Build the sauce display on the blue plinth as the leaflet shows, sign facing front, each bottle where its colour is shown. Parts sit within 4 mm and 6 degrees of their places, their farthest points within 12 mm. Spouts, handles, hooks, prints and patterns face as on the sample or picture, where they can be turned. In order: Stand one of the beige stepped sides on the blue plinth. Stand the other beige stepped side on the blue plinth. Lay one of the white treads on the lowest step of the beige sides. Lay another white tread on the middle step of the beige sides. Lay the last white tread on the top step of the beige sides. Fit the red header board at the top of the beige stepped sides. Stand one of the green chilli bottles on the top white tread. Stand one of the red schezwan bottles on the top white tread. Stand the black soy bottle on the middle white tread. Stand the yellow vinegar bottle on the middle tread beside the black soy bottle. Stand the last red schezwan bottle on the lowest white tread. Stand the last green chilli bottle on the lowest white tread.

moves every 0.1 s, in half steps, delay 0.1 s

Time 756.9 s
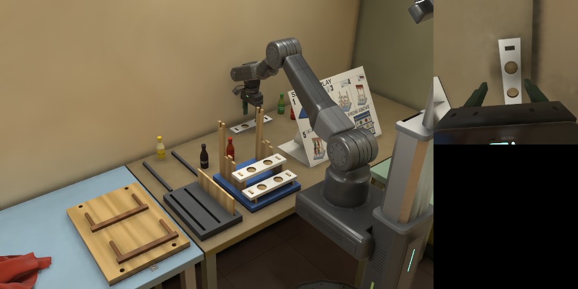C532 R535741702500600499444501583081e557637626

hold
hold
hold
hold
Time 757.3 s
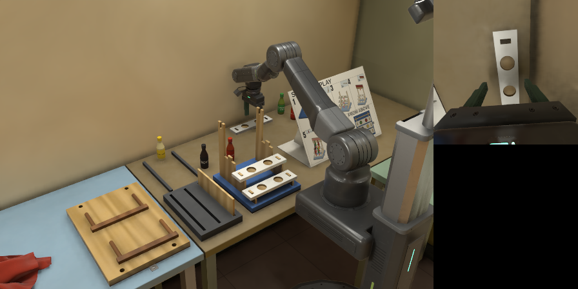C532 R536742704500600500444500583081e558637626

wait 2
R497498497
hold
R500498497
hold
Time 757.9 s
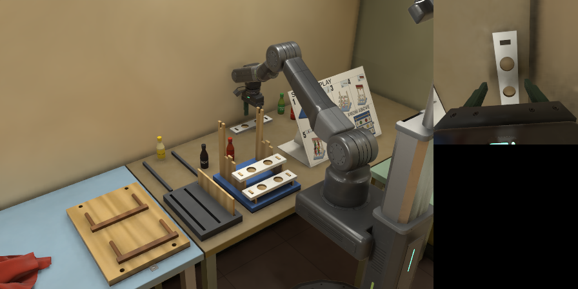C532 R536742704500600500444500583081e557637626

hold
R500524497
R501546496
R503550497
R503538497
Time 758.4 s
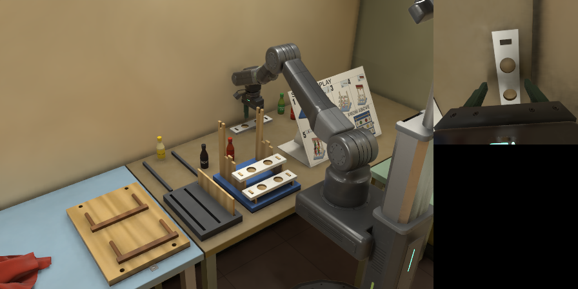C532 R536747704500600500444500583081e557640627

R501520498
hold
hold
R500498497502500501460
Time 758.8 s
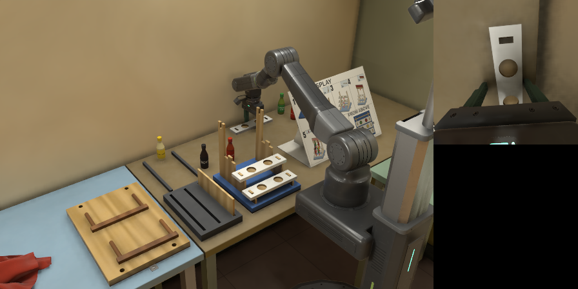C532 R536753704500600500444500583081e556643628

R500498497502500501460
R501498498500500500460
R501498498
hold
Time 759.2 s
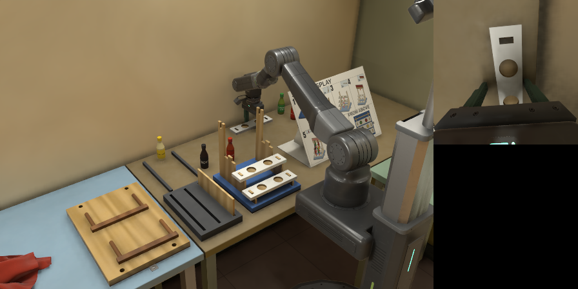C532 R536753704500600500444500583080e556643628

R500498497500500500460
R500498497500500500490
R500498497500500500490
R501498498500500500490
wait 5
R499470489
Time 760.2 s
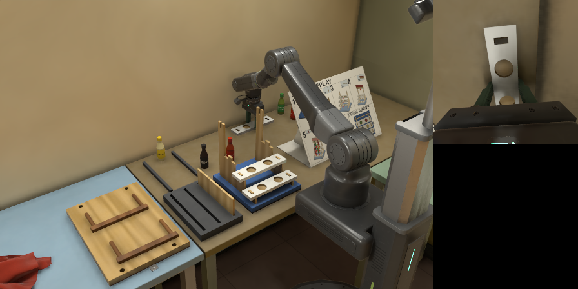C532 R536753704500600500444500583052e556643628

R496440476
R494420454
R493418434
R490418424
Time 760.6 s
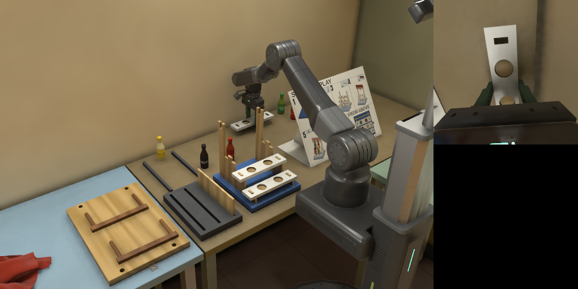C532 R535740697500600500444500583052e557628620

R490420419
R491422417
R490422419
R490420421
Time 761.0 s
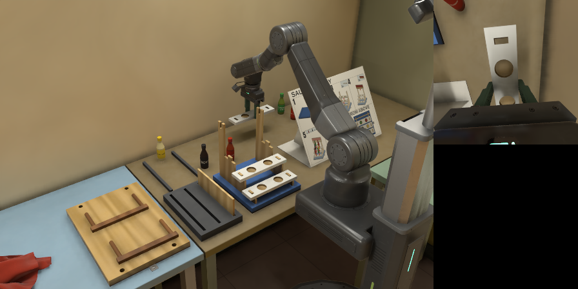C532 R533725682500600500444499583052e559613609

R490418421
R492418423
R492418423
R493418424
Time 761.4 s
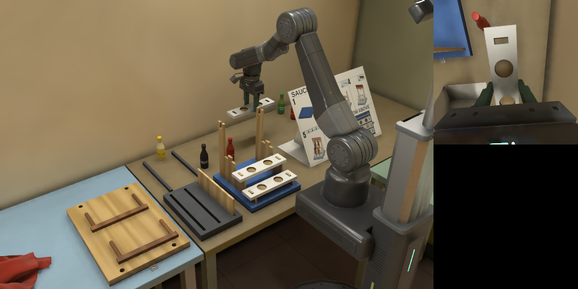C532 R531708665500600500444500583052e562598594

R494418422
R493420421
R495422418
R496428414
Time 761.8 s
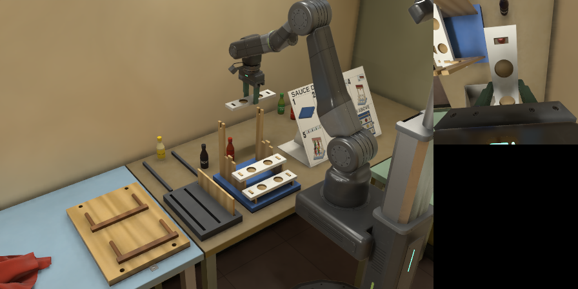C532 R530691648500600500444500583052e569587577

R499436408
R501448402
R505460397
R509480393
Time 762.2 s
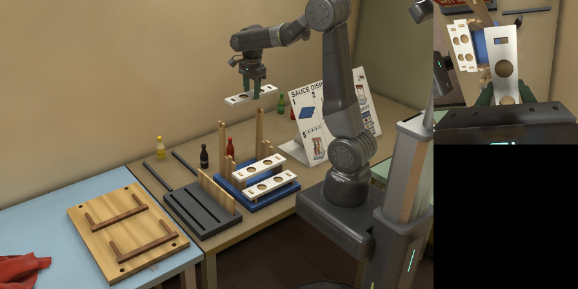C532 R529677629500600500444500583052e579579560

R513500391
R512524395
R510544404
R506566421
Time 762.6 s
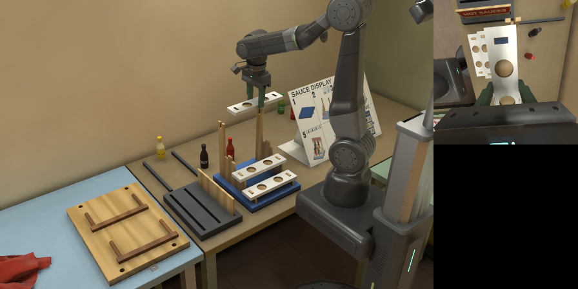C532 R531678603500600500444500583052e590576546

R499580442
R490594468
R482598490
R478594511
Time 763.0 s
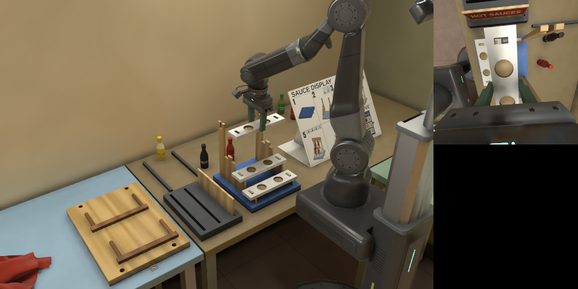C532 R531694592500600500444500583052e585576547

R478580523
R482560524
R486538520
R494518511
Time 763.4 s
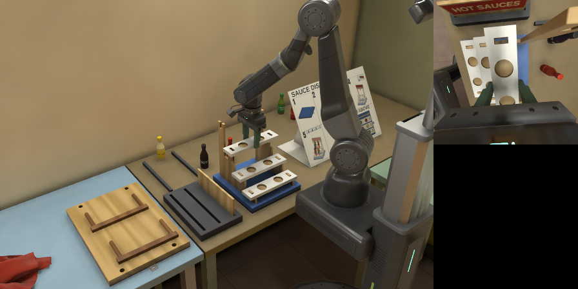C532 R526713596500600500444500583052e567582557

hold
hold
hold
hold
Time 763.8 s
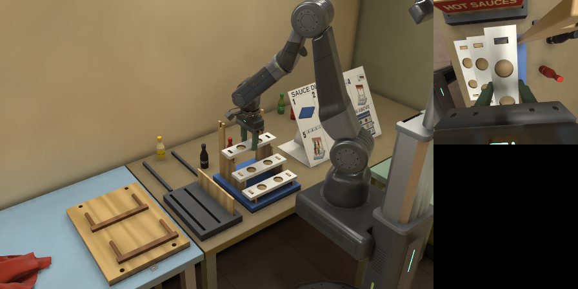C532 R525714597500600500444500583052e566583558

hold
hold
R503498500
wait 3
R503502500
R501506498
R500508497
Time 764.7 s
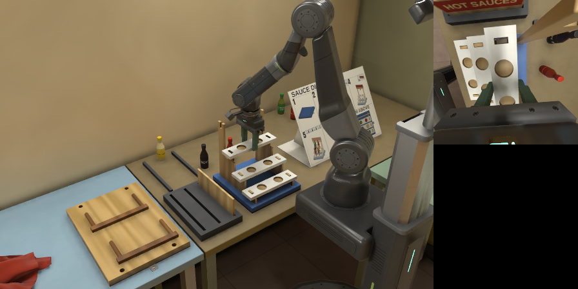C532 R525715597500600500444500583052e566583558

R501510498
R501510498
R501508498
R501508498
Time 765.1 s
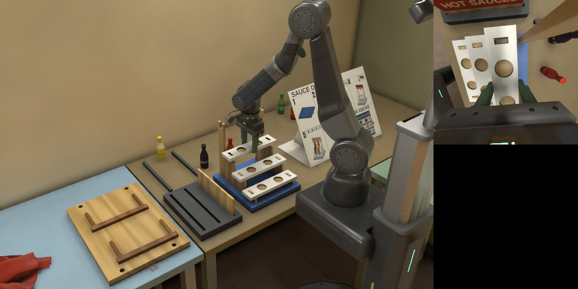C532 R525717597500600500444500583052e564584559

R503508500
R503508500
R503508500
R501508498
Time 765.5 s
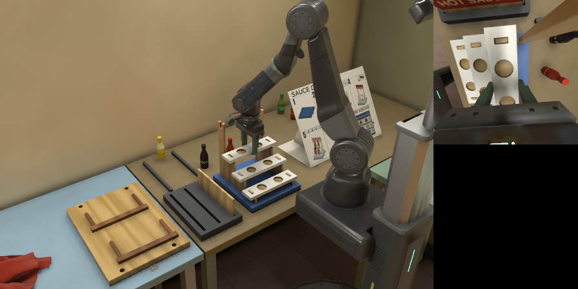C532 R525719597500600500444500583052e562584559

R501508498
R501506498
R503504500
hold
hold
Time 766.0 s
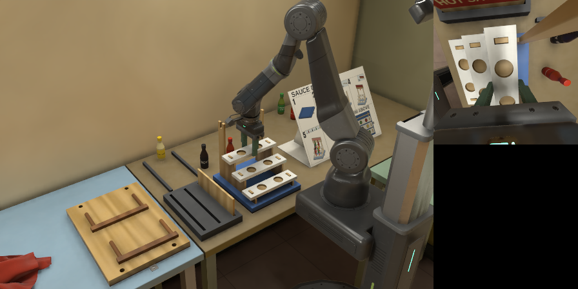C532 R525720597500600500444500583052e561585560

R501502498500500500517
R501500498
hold
hold
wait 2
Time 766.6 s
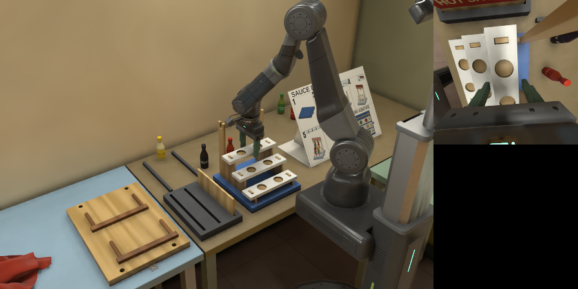C532 R525720597500600500444500583069e561585560

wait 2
R502470501500502500500
R501444498500506500500
R501438493502518501500
R497450485500530500497
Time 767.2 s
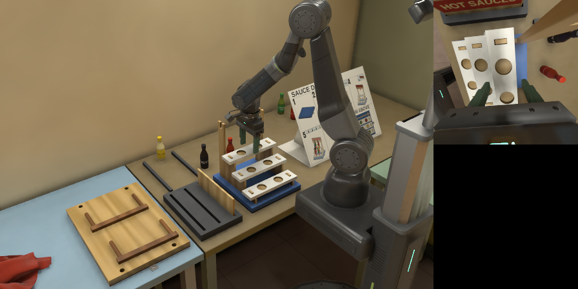C532 R525715597500600500446500584069e566583558

R492464472500536500500
R487478463500538500500
R485492456500538500500
R483502452499536502489
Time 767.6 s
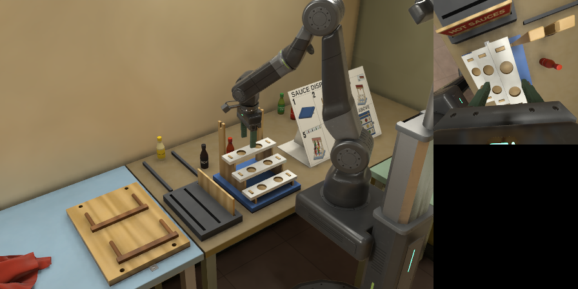C532 R523706592500600501468499595066e572580552

R480506452499536502500
R477508455500538500494
R476512457498538499500
R475512458497538500494
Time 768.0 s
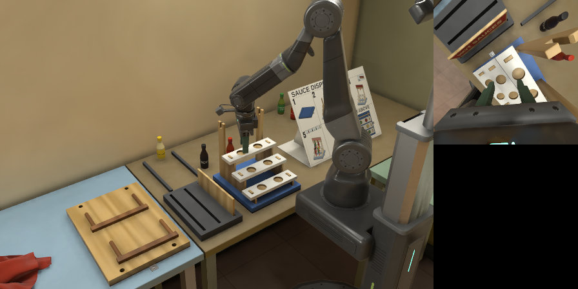C532 R518708580500600501500499600049e570580548

R472512461499538502500
R471514463500538500493
R470516462500538500500
R468516463500538500500
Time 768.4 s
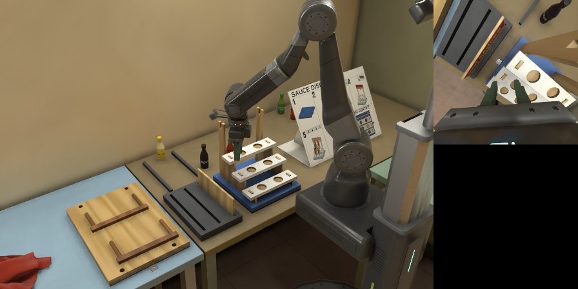C532 R511711572500600500528499596036e564582545

R468516466499536502500
R469518469499536502500
R467520470500538500500
R467522470500538500500
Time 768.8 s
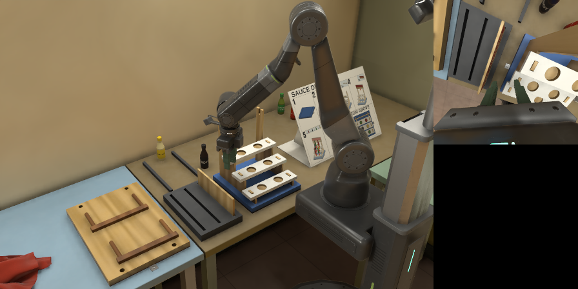C532 R505714565500600500550500586036e559584543

R467522470499538502500
R470524470499538502500
R475530477500536500500
R481532482500532500500
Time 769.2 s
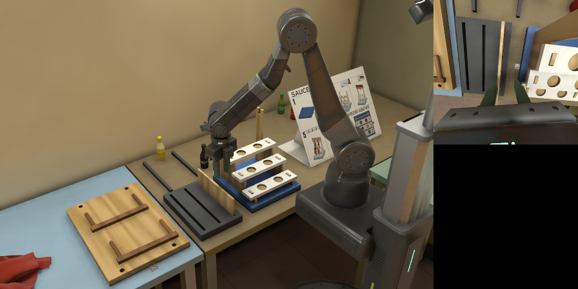C532 R498720559500600500573500568036e551587540

R489520491499520502500
hold
hold
hold
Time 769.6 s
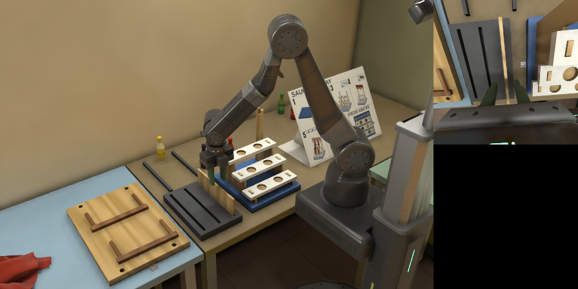C532 R495724556500600500583500556036e546590539

R503520500
R503542500
R502552501
R502548501502500501484
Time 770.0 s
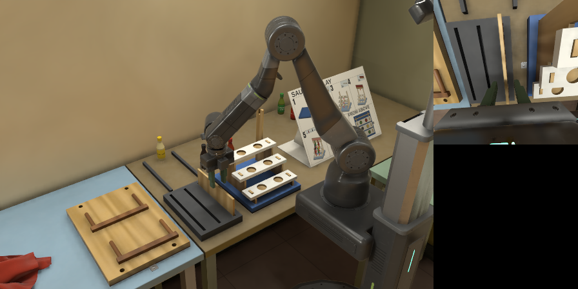C532 R495729556500600500583500556036e542592539

R503538500
R503528500500500500500
R503516500
hold
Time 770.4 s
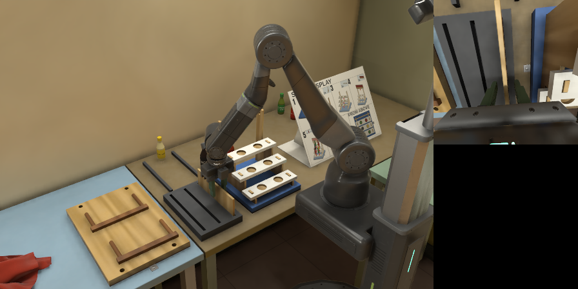C532 R495738556500600500583500556020e535598539

hold
R503498500500500500480
R502498501
R502498501
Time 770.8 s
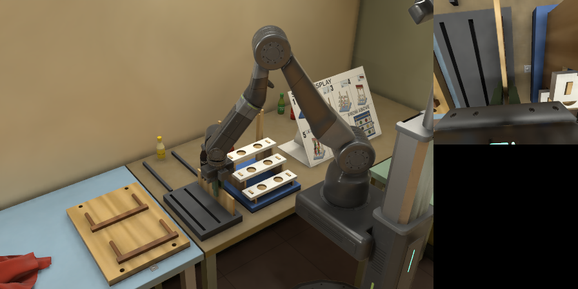C532 R495738556500600500583500556007e535598539

hold
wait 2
R503468500
R502436501
R502412504500508500500
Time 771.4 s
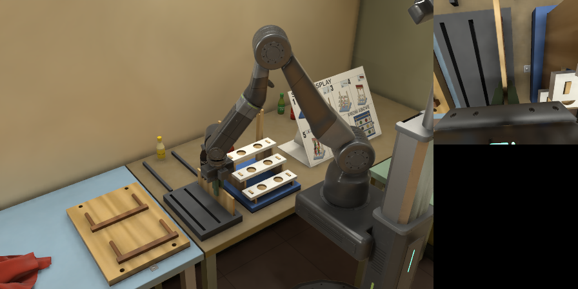C532 R495734556500600500583500556007e540594539

R499404507500516500500
R497406513500526500500
R496414520500534500500
R494422529500536500500
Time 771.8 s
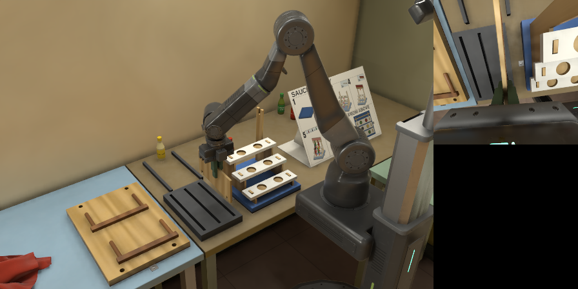C532 R494714558501600500590500543007e554586541

R489428538502536501500
R485436550502538501500
R484444560500538500500
R485450565500538500500
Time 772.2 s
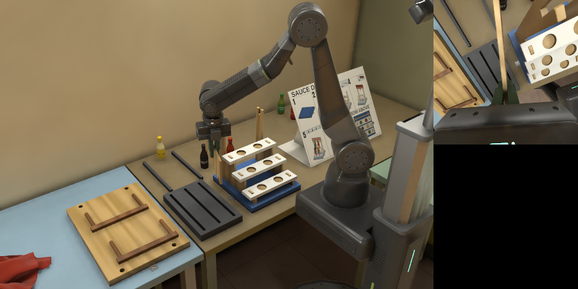C532 R491699568500600500599500516007e560583544

R483454567500538500500
R483452567500538500500
R486450567502536501500
R490448565502536501500
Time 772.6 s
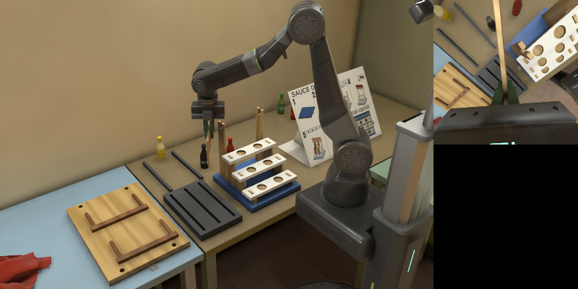C532 R488691580501600499600499491007e560584548

R497446563500538500500
R506444562501538498500
R517442558501538498500
R532444550502536501500
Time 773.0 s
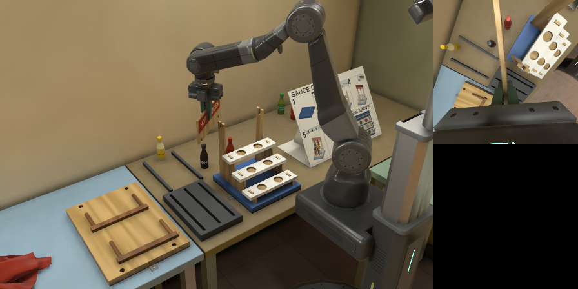C532 R487678596501600500592499460007e561584553

R549450541502536501500
R567460529500538500500
R577470520500538500500
R580484510500536500500
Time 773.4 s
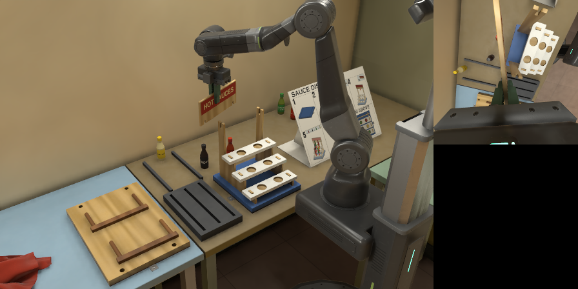C532 R498668604500600500577500436007e571580553

R577496504501534498500
R560512500501530498500
R540522499500522500500
R520516498500512500500
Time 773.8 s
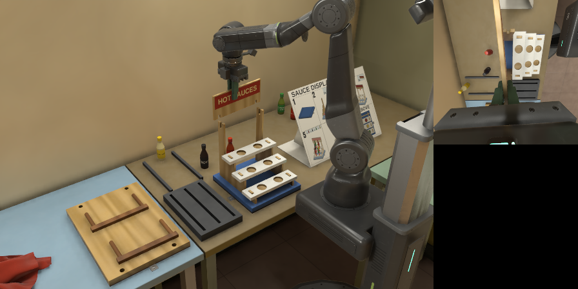C532 R511668605500600500561500420007e579578551

hold
hold
R500498500
hold
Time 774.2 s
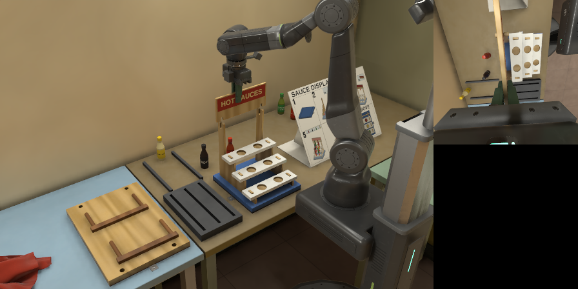C532 R513671605500600500556500417007e580578551

hold
R503500500
R503504500
R503508500
R503510500
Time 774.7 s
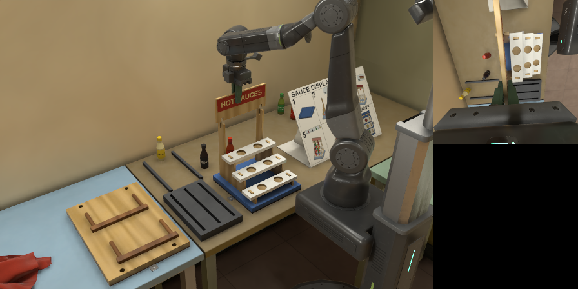C532 R514672605500600500556500417007e580578551

R503510500
R501508498
R501508498
R501508498
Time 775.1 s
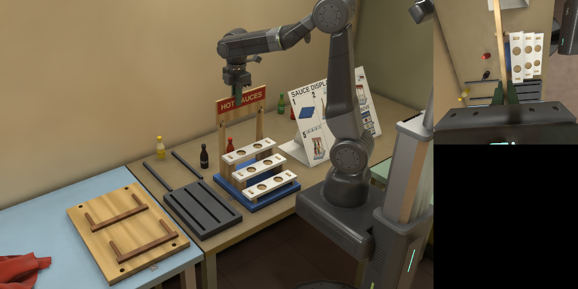C532 R514674605500600500556500417007e579578551

R503510500
R503512500
R503512500
R501510498
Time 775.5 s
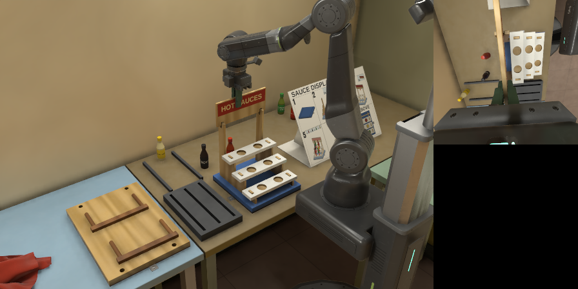C532 R514676605500600500556500417007e578578551

R501510498
R503510500
R503512500
R503512500
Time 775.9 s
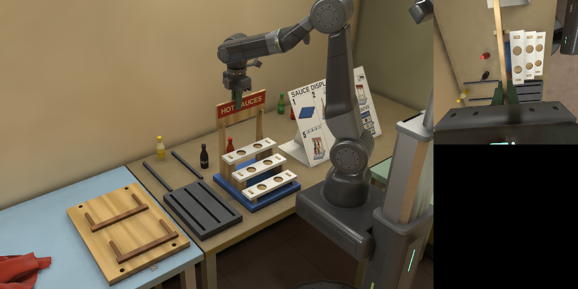C532 R514678605500600500556500417007e578578552

R503510500
R502510501
R503510500
R501510498
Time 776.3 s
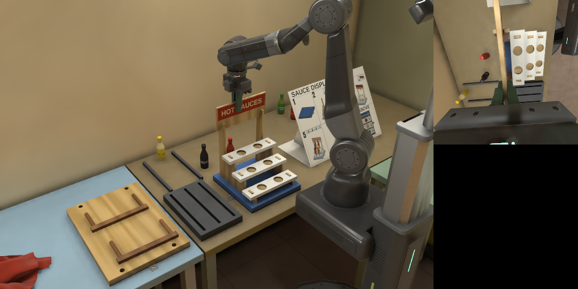C532 R514680605500600500556500417007e577579552

R501512498
R503512500500500500500
R503508500
R500506500
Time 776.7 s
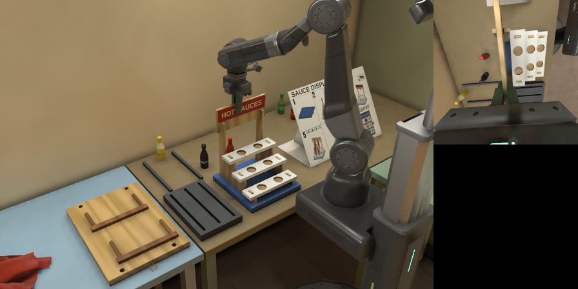C532 R514682605500600500556500417007e576579553

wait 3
R501504498500500500522
R501500498
hold
hold
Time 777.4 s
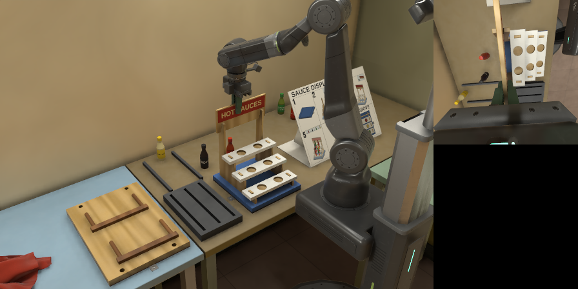C532 R514682605500600500556500417028e576579553

R502498501
hold
hold
hold
R501470498
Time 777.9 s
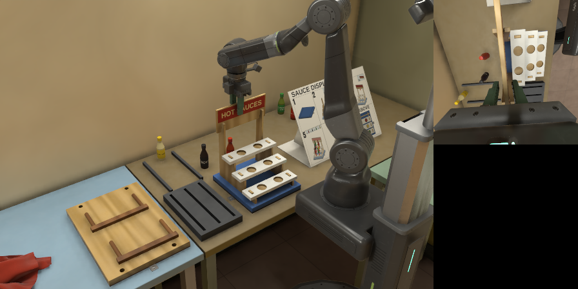C532 R514682605500600500556500417029e576579553

R503442500
R506428502
R508432512
R514450527
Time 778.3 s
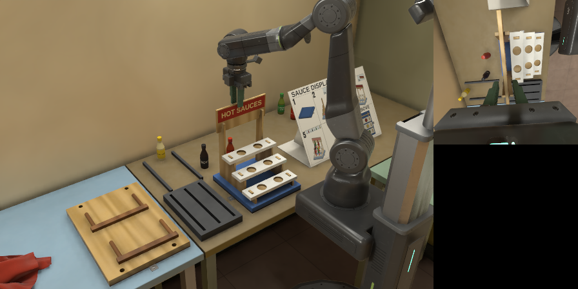C532 R514672605500600500556500417029e580578551

R521472544
R530494567
R537512583500496500503
R541528591504484498500
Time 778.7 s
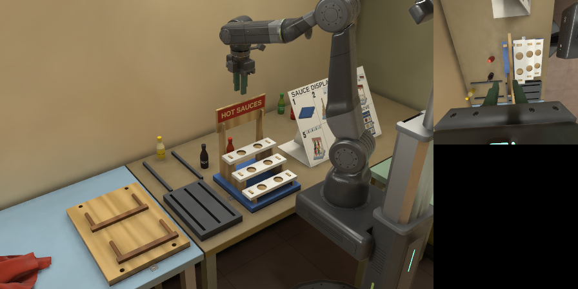C532 R518665615500600499556500417029e581578553

R543536593508474496505
R543540593510468498500
R544544591510468498500
R545546590510468498500
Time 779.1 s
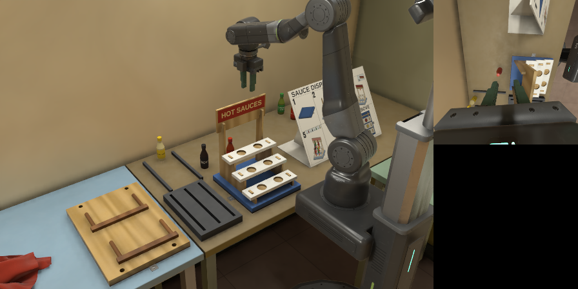C532 R527673635501600503569502428034e577580563

R545544590510468498505
R545544590510468498500
R545544590510468498500
R545542590510470498500
